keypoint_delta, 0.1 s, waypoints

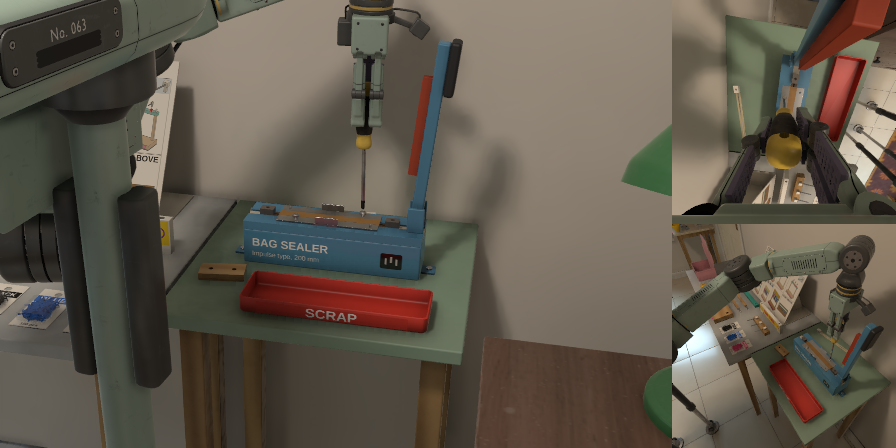R 57 393 1280, 0 100 1, -5 1 -100, 30. Base. Camera 642, 1 41 91, 100 -3 0

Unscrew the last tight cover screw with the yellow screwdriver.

R497499497512500469496500535 B500500500
